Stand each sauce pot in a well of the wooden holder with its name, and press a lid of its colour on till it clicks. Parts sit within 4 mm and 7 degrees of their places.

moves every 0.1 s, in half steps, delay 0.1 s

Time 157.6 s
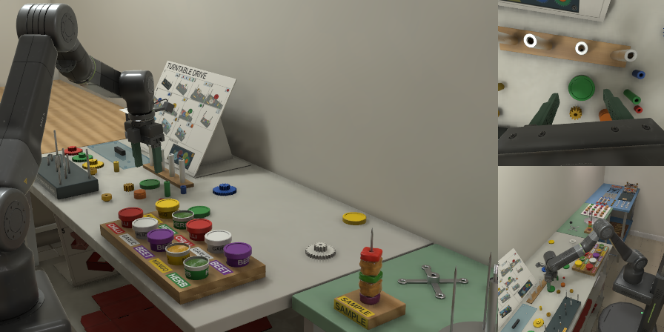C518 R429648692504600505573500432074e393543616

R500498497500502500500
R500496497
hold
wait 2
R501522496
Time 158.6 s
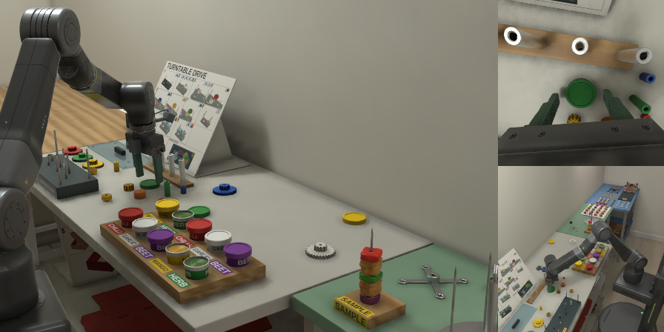C518 R429656692505600505573500432074e393546619

R500516497
hold
hold
hold
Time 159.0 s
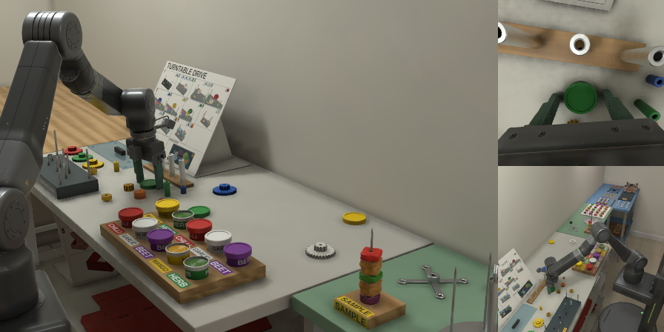C518 R429660692505600505573500432074e394548620

R500498497500500500472
hold
hold
hold
hold
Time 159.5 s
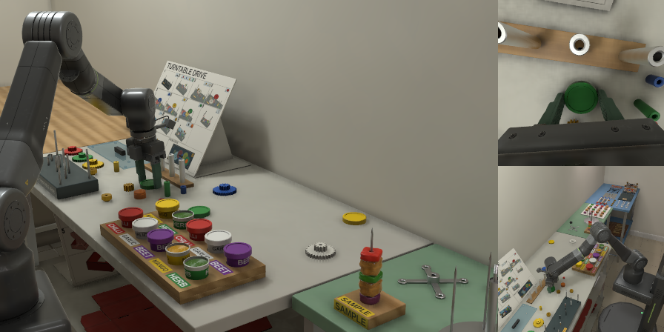C518 R429660692505600505573500432055e394548620

hold
R500494497
R500474497
R499450494
R504428480500498500500
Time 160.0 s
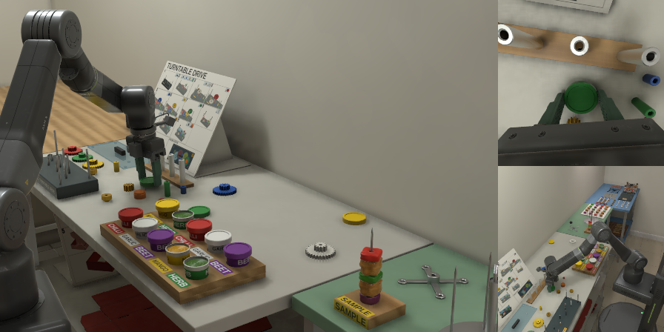C518 R429656692505600505573500432055e394547620

R512416463500494500500
R522428435500488500500
R529450412500486500500
R535474399500486500500
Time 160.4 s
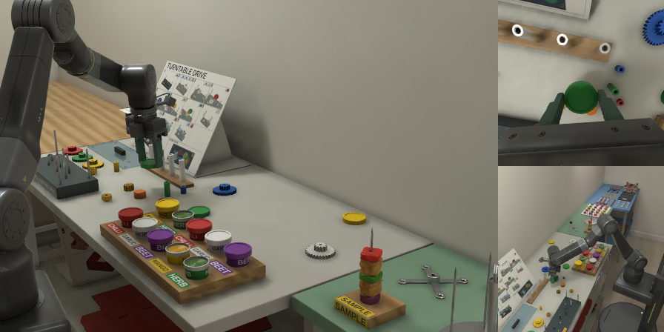C518 R433642682505600506577500436055e393537609

R536490394500486500500
R536498394500486500500
R536498394500486500500
R537498393498486499500
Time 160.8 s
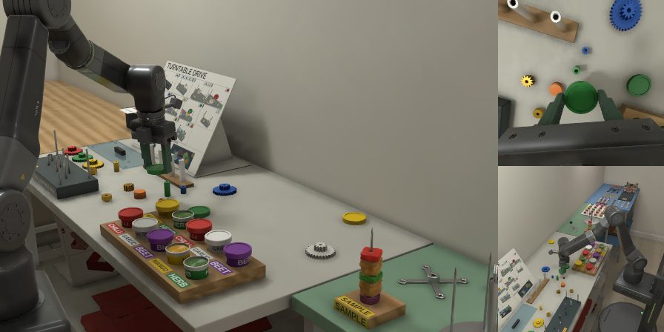C518 R440639660504600507583501445055e395528595

R537498393498486499500
R536498394500486500500
R536500394500486500500
R537500393498486499500
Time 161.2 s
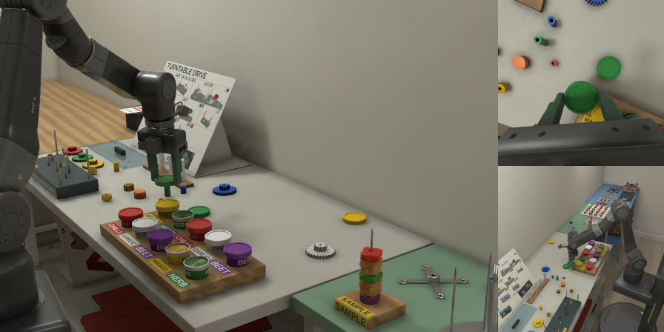C518 R448639637503600507589501454055e397523582

R539500394498486499500
R536498397500486500500
R532500402499486502500
R525504420497488500500
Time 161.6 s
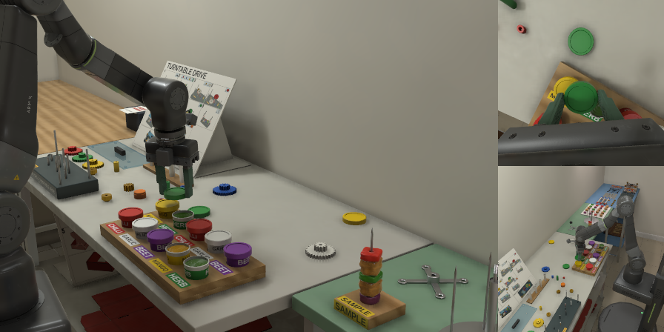C518 R456640615502600508593501464055e399520571

R520506441498492499500
R511504471
R503500490
hold
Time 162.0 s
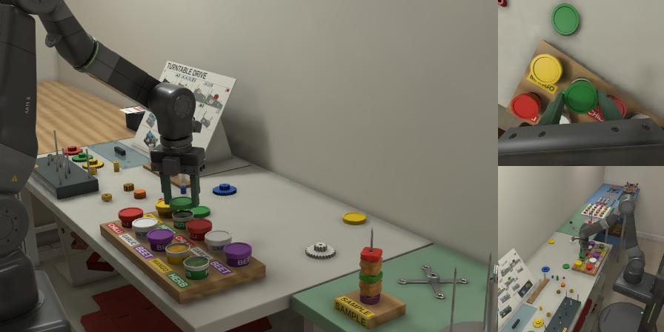C518 R460641605502600507595500468055e400519567

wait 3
R499500502
hold
R500500500
hold
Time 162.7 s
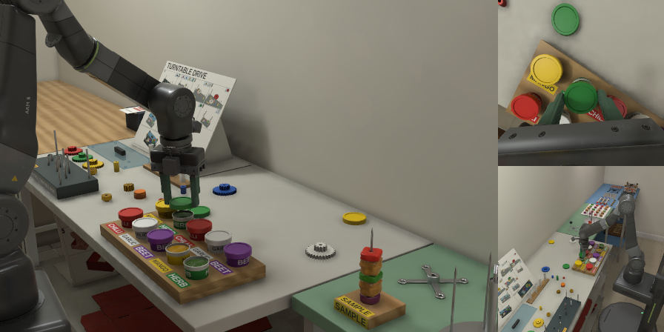C518 R460641605502600507595500468055e400519567

hold
R500512500
R500526500
R500528500
R500522497
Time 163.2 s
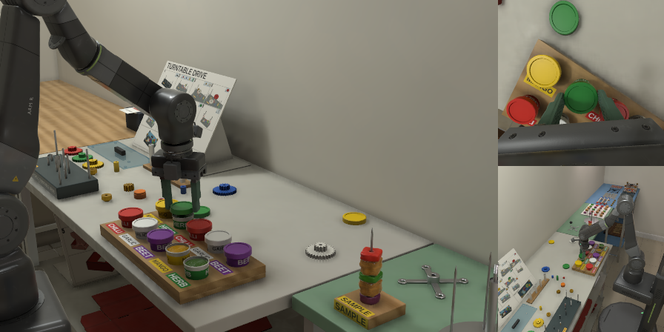C518 R460644605502600507595500468055e402520568

R500516497
R498510499
R498512499
R498518499
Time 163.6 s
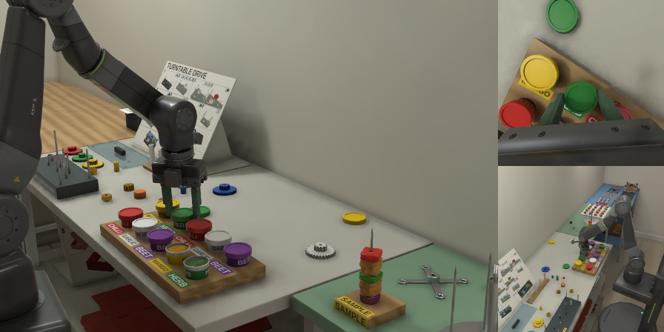C518 R460648605502600507595500468055e404521570

R500524500
R500530500
hold
hold
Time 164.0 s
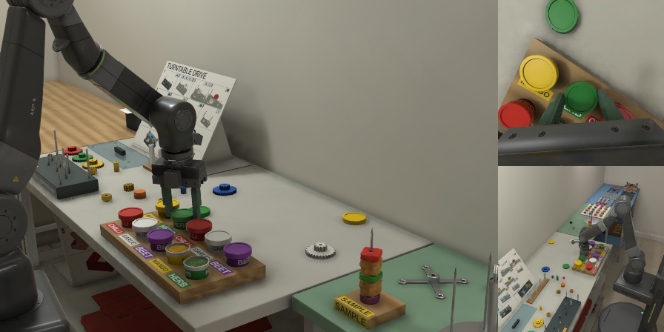C518 R460648605503600508595500468056e405521571

R498516499
R498510499
hold
hold
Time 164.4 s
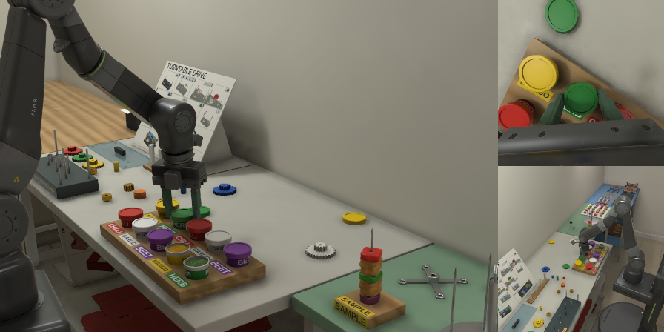C518 R460649605502600507595500468055e405521571

R498508499499500502519
hold
hold
hold
hold
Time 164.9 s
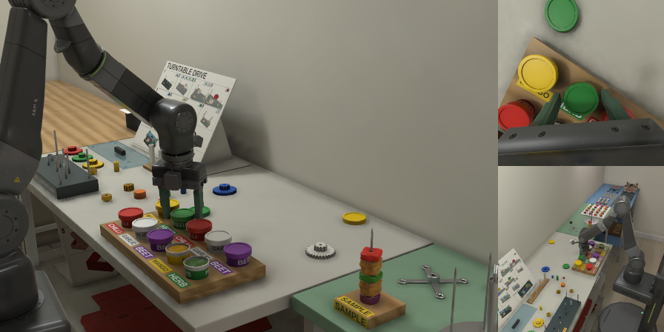C518 R460650605502600507595500468075e405522572

hold
R498496499
R500480500
R500462503
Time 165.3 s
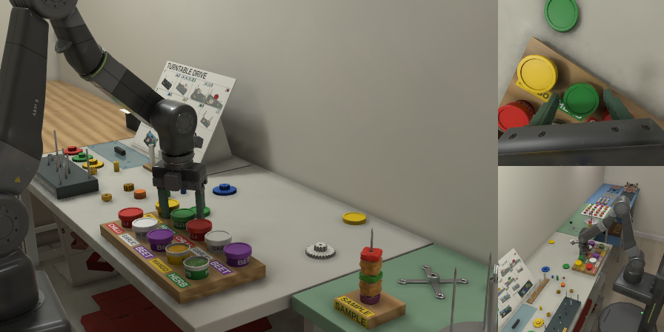C518 R460649605502600507595501468074e405522572

R503448521498500499500
R505446544497500500500
R511462569496500502500
R513482584496502502500
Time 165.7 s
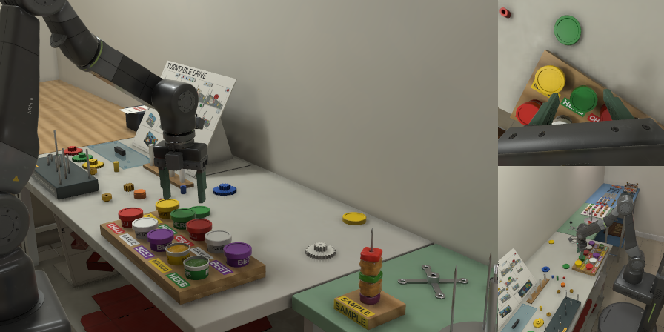C518 R461639612502600506595500468074e401520570

R515496591496502502500
R514506590496500502500
R513524581496500502500
R512538567497500500500
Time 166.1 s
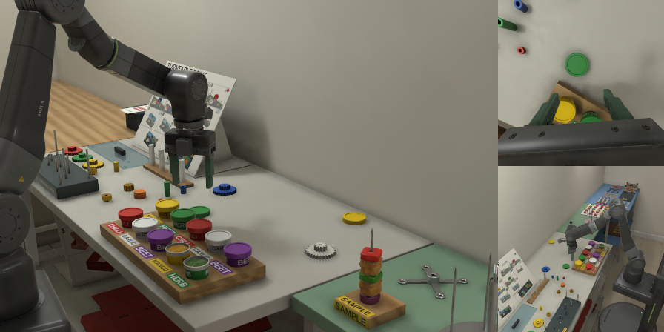C518 R465639631500600502595500467074e406525581

R507544542497500500500
R502540517
R499524502
R498506499
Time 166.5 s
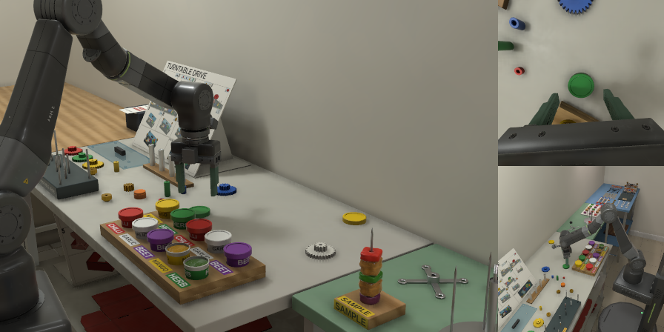C518 R466648639500600499595500467074e411531591

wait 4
R498498496
hold
hold
R500498497
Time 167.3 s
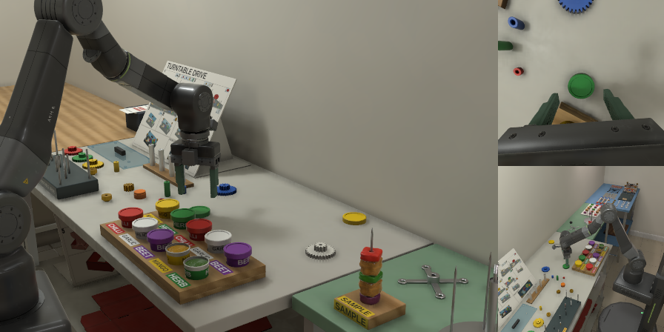C518 R466648639500600500595500467074e411531592

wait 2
R500522497500502500500
R500546497
R498552499
R498540499
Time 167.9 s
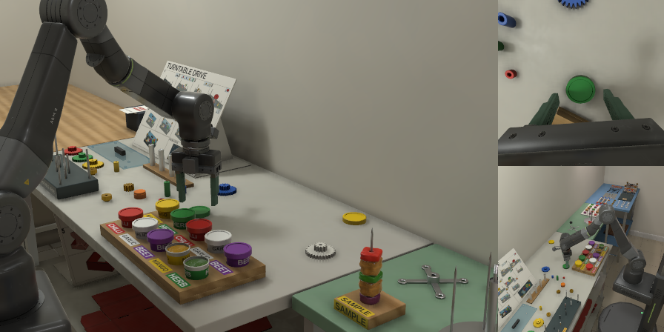C518 R466654639500600499594500466074e413533594

R498526499
R500514497
R500506497
R498502499
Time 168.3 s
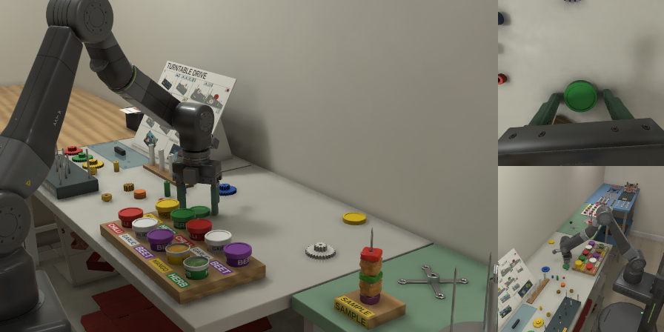C518 R466660639500600500594500467074e415536597

R498500499
hold
R500498497500500500471
hold
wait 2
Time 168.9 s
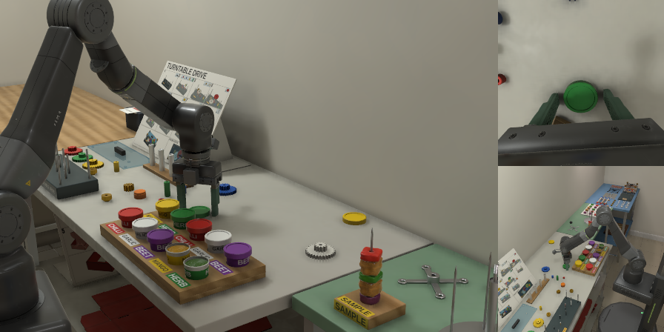C518 R466660639500600499594500467074e415536597

hold
hold
R498494499
R498476499
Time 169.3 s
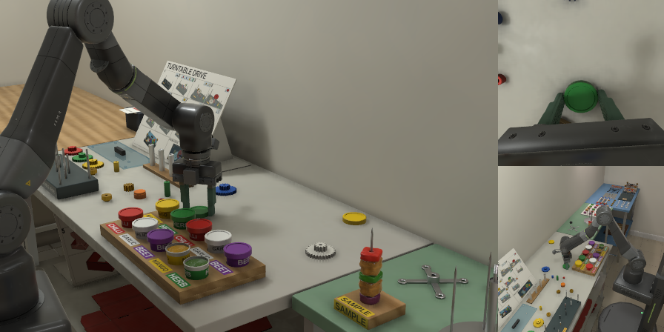C518 R466660639500600499594500467056e415536597

R498456496502502501500
R500432482502508501500
R501418467500516500500
R503428443500526500500
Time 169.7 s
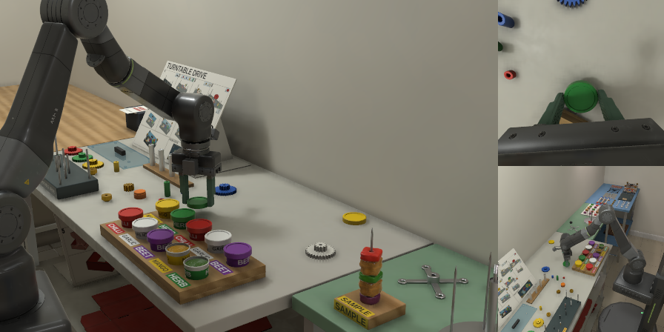C518 R466651638499600500593501464056e412532592

R505450419500532500500
R505472403500536500500
R505488397498536499500
R505496397497536500500
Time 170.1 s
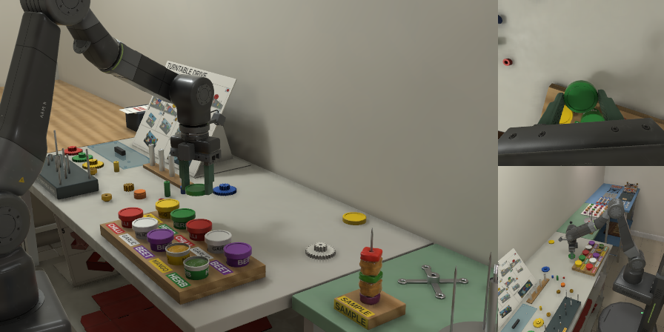C518 R467640622500600501583501444056e408525579

R506498399499536502500
R506498399500538500500
R505500397500536500500
R505500397498536499500
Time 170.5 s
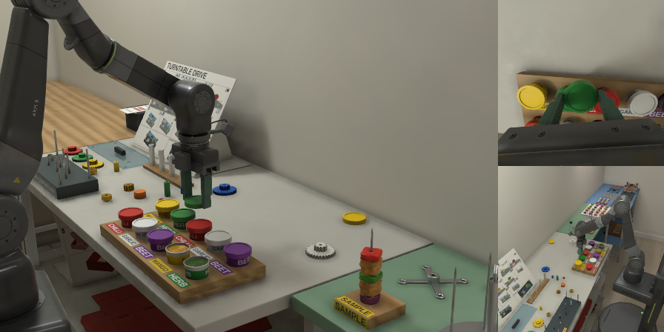C518 R469640600499600500565501424056e406521569

R506500399498536499500
R505500397500536500500
R505498397500536500500
R505498397497536500500
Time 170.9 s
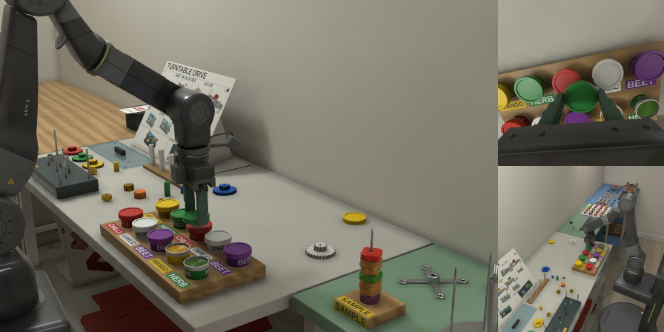C518 R470640579500600501542501409056e404519560

R506500399497536500500
R507500401498536499500
R506502406500534500500
R503504422499528502500
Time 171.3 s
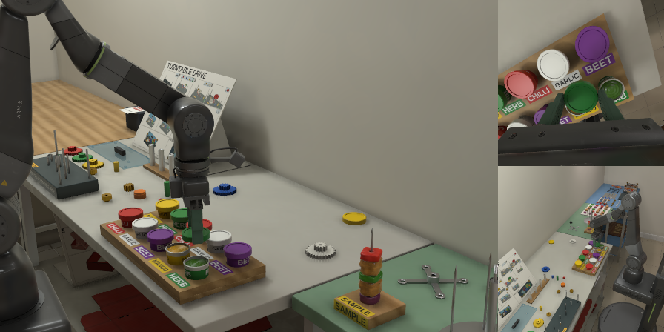C518 R471640557500600501516501401056e404518552

R503506443497520500500
R500504472498510499500
R499500492
hold
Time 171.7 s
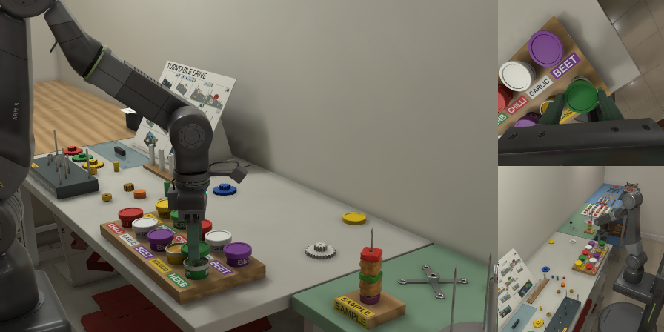C518 R472641544500600501500501400056e406518549

hold
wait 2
R499500502
R499500504
hold
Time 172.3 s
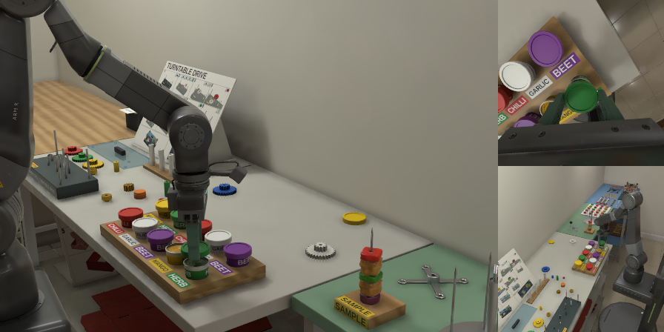C518 R472641544500600501500501400056e406518549

hold
hold
R498512499
R498526499497500500500
R497528500
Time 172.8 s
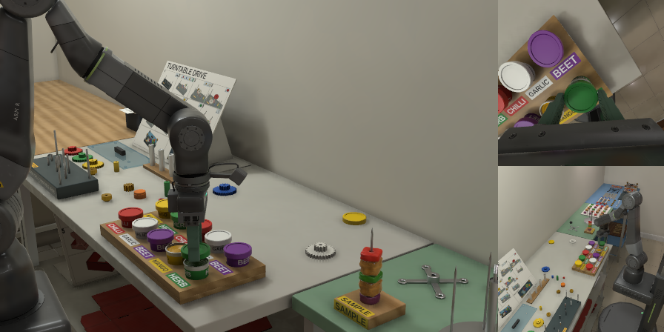C518 R472643544500600500500500400056e407518549

R499522502
R499514502
R498510499
R498514499
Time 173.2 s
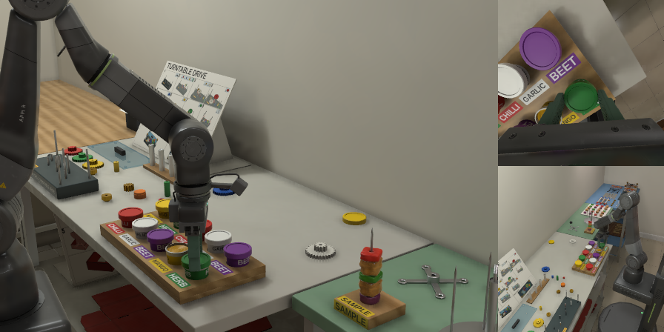C518 R472647545499600499500499400056e411520550

R498518499
R497524500
R497528500
hold
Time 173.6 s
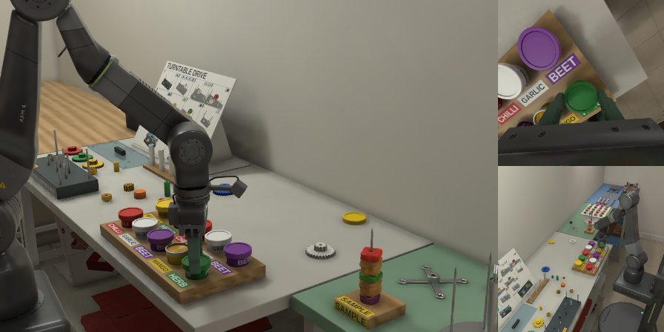C518 R472649544500600499501499400056e412520550

hold
R497514500
R497508500
R497506500
hold
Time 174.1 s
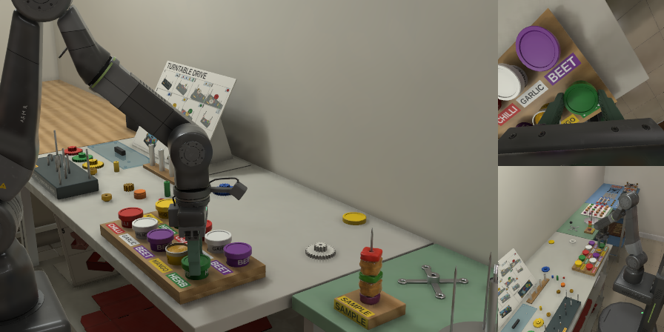C518 R472649544500600500501500400055e412520550

hold
R497506500499500502519
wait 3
R500502500
hold
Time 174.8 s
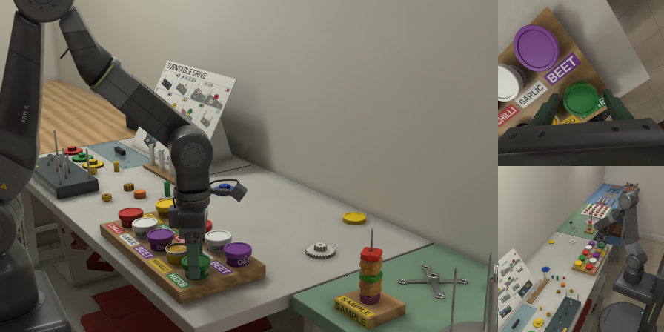C518 R472650544500600499501499400074e413520550

R500486500
R499464502
R513448513501498498500
R537442533501492496500
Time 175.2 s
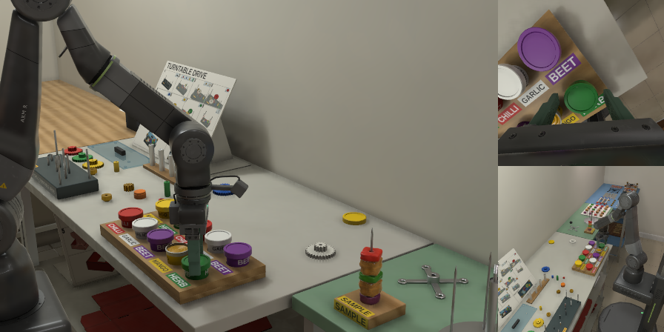C518 R472647545499600499501499400074e410519550

R561454555501488496500
R575476570501484496500
R582494573501484496500
R584500575501484493500
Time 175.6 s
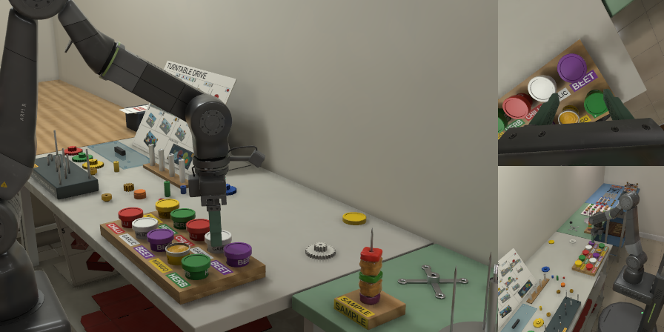C518 R484637555502600500509500400074e411520553

R584500575501484493500
R582498576502484494500
R582498576502484494500
R582500576502484494500
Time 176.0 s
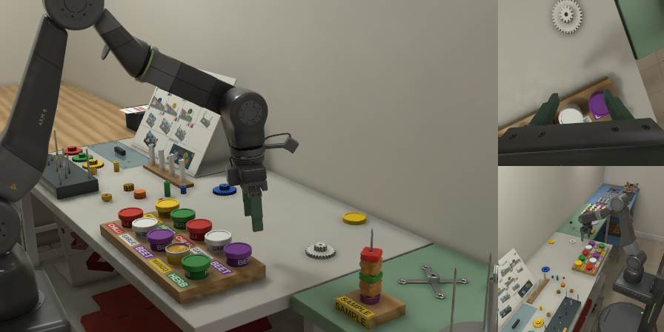C518 R502637571506600501521500402074e423526561

R582500576502482494500
R584500575502482494500
R582498573504484493500
R581498575504484493500
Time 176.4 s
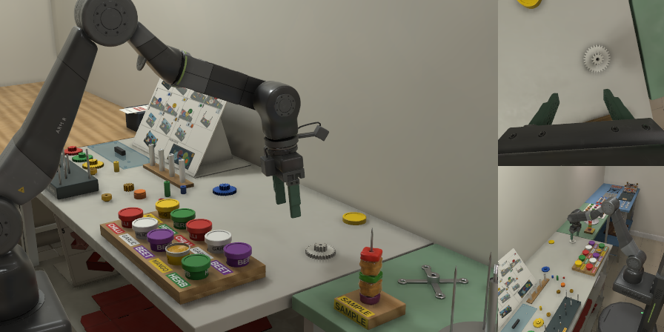C518 R520637588509600503533500406074e435535569

R581498575504484493500
R582500576502484494500
R582500576502484494500
R582500576504484493500
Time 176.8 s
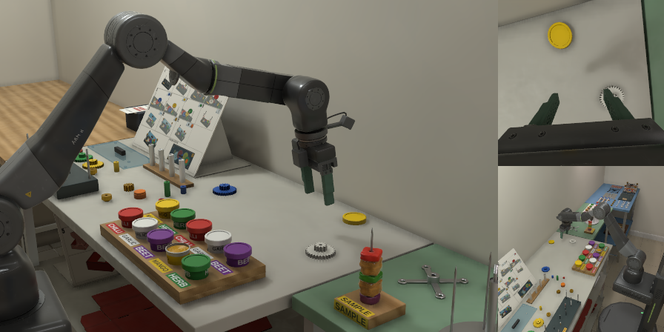C518 R538637604513599506544500410074e447547578

R579508574505484494500
R574524567504484495500
R559540551504488495500
R533546530504492495500
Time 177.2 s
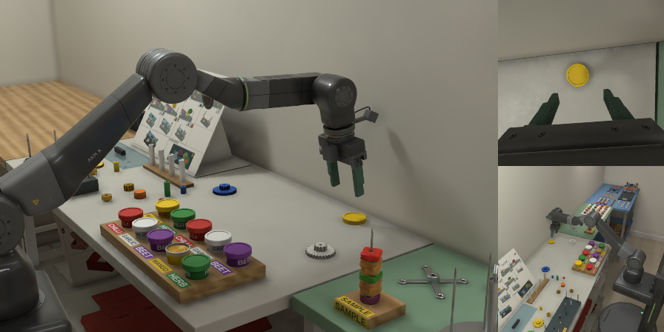C518 R556640620515598510555500416074e459567587

R511534512503494497500
R503514503
R500502500
R498498499
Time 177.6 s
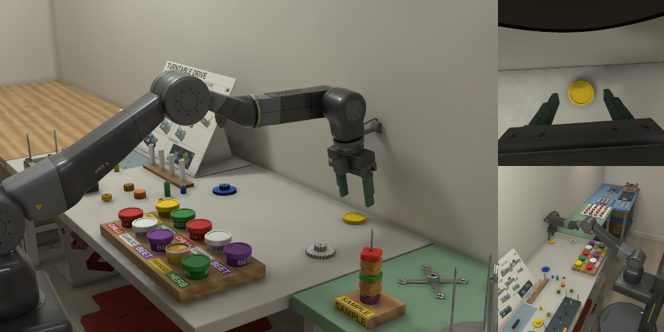C518 R560648624516598512558500419074e463577589

hold
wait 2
R497496497
hold
hold
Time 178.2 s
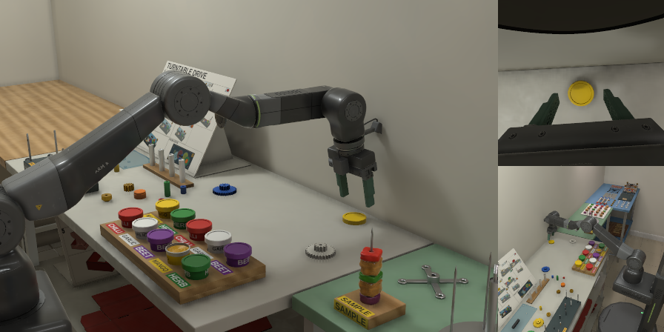C518 R560648624516598512558500419074e463576589

hold
R496524499500500497500
R493546499
R494550501
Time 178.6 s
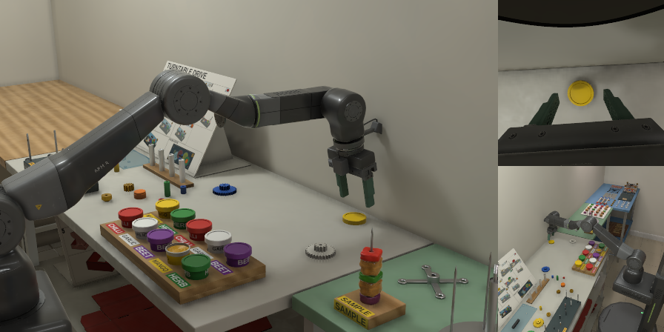C518 R560649624517598512558500419074e463576589

R497540500
R498526499
R498516499
hold
